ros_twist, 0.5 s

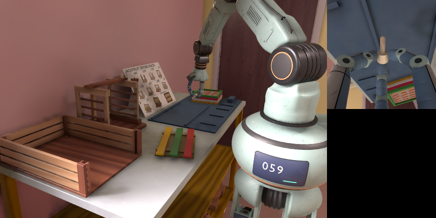R -404 -442 933, -14 -12 -98, -68 -71 19, 14, tips 0 -15 147, 16 10 147, -9 6 145. Base. Camera 839 -10 1253, -85 -43 -30, -46 89 2

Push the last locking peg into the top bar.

twist: {linear: {x: 0.152, y: -0.101, z: 0.087}, angular: {x: -0.23, y: 0.45, z: 0.34}}
gripper: {position: 0.000}
thumb: {thumb_x: 0.000, thumb_y: 0.000, thumb_z: 0.000}
index: {index_x: 0.000, index_y: 0.000, index_z: 0.000}
middle: {middle_x: 0.002, middle_y: 0.000, middle_z: 0.000}
cmd_vel: {linear: {x: 0.000, y: 0.000}, angular: {z: 0.000}}
